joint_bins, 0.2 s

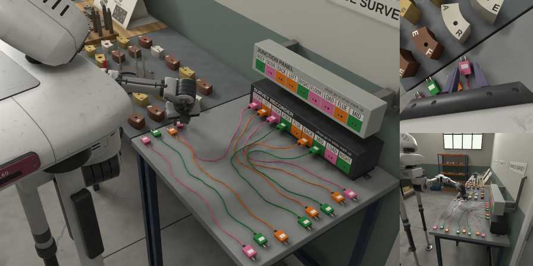R joints -77 94 97 120 -61 -89 -105, 699 222 28, 26 43 -86, 86 -51 0, 33. Torso joints 620. Base. Camera -122 -757 941, 54 58 -60, 73 -68 0

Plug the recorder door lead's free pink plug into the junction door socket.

129 125 132 127 132 130 127 76 130 128 128 128
